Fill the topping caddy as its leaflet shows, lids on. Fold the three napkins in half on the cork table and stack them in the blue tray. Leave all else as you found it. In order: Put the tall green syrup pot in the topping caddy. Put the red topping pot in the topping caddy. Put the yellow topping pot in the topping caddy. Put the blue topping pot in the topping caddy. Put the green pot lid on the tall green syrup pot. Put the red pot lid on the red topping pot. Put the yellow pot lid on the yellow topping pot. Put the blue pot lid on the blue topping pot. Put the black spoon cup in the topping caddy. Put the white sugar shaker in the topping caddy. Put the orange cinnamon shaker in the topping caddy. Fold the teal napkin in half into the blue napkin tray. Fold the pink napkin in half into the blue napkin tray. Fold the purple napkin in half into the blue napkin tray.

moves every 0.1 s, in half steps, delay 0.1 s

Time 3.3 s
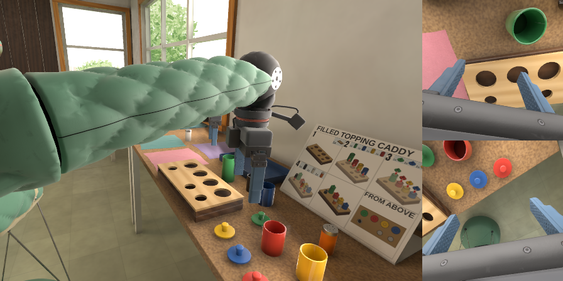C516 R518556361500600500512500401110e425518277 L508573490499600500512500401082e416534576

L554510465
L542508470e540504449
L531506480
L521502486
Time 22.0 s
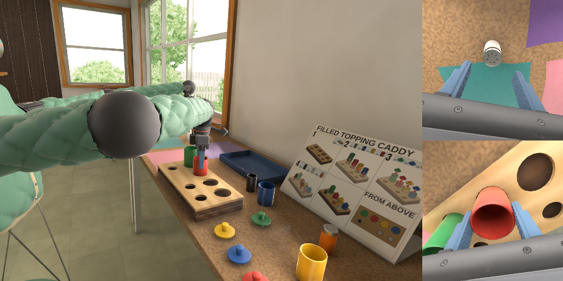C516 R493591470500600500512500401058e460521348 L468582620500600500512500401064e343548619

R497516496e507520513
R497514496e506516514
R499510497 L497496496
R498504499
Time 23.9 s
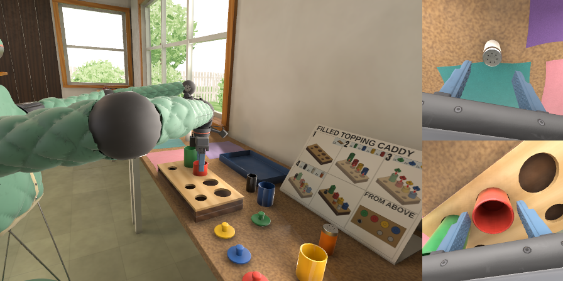C516 R493589470500600500512500401073e460520348 L468582620500600500512500401064e343548619

R503442490500500500510
R515454472
R526470450e494494477
R537482432
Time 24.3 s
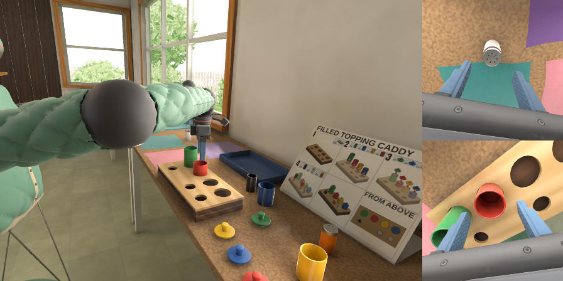C516 R495579466500600500512500401083e458516343 L468582620500600500512500401064e343548619

R543492421
R546498416
R546496416e492514455
R546496416e492512460
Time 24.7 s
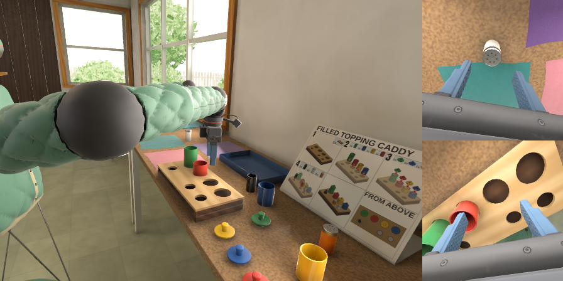C516 R505578449500600500512500401083e455518330 L468582620500600500512500401064e343548619

R546496416e492516462
R548498415e493518465
R549496413e492516467
R546496416e491516469
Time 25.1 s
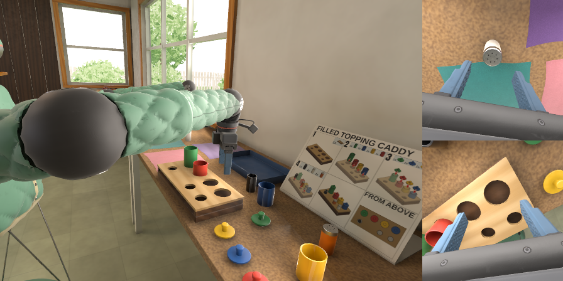C516 R517578430500600500512500401083e452520319 L468582620500600500512500401064e343548619

R547496414e493514474
R547496414
R546496416
R547498414
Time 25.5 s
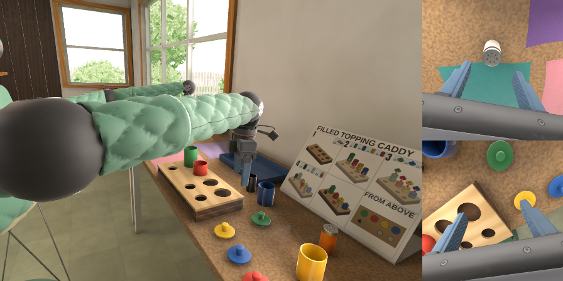C516 R529577409500600500512500401083e449522310 L468582620500600500512500401064e343548619

R548496415
R548496415e497512489
R545496417e497510492
R546496416e499514493
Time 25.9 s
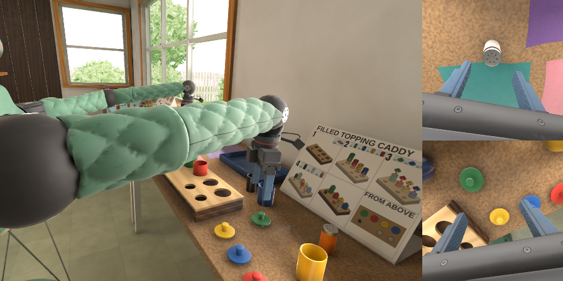C516 R539577393499600500512500401083e447524304 L468582620500600500512500401064e343548619

R547496414e502516496
R544500419e505514503
R539504428
R533510440
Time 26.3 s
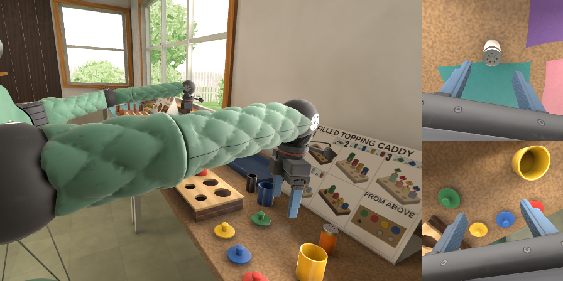C516 R549577376500600500512500401083e445526301 L468582620500600500512500401064e343548619

R526514450
R523516460
R521518464
R518522464
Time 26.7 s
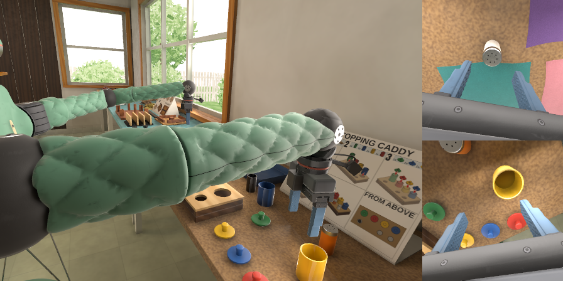C516 R556582365499600500512500401083e446529301 L468582620500600500512500401064e342548619

R516526468
R513520475
R508512484
R502504492
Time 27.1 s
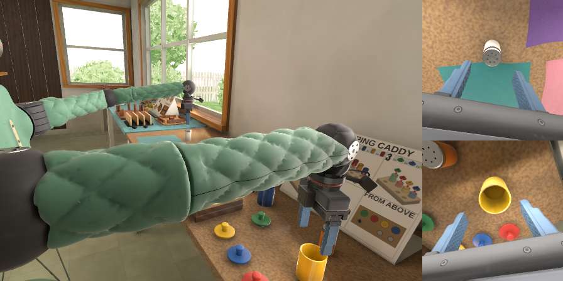C516 R559586360500600500512500401083e446532301 L468582620500600500512500401064e342548619

hold
hold
hold
R499508497
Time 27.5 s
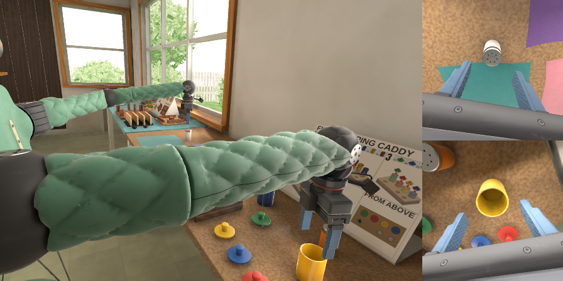C516 R560587359500600500512500401083e446532301 L468582620500600500512500401064e342548619

R499518497
R499530497
R499536497
R501540498e511520517
